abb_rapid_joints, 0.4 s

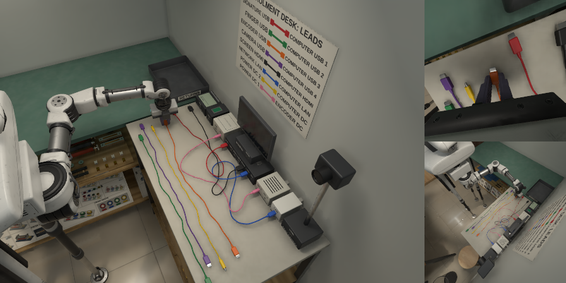R joints -82 96 91 93 -86 -89 -95, 690 351 14, 2 17 -99, 99 -12 0, 16. Torso joints 540. Base. Camera 444 -601 976, 30 59 -75, 89 -45 1
MoveAbsJ [-81.7,96.1,91.0,93.2,-86.2,-89.5,-94.7], vmax, fine, tool0;
g_MoveTo 16.3;
Set_torso [540.2];
Set_base [0.0,0.0,0.0];

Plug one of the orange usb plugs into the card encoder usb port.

MoveAbsJ [-81.6,97.2,90.0,93.0,-87.3,-90.2,-94.2], vmax, fine, tool0;
g_MoveTo 0.0;
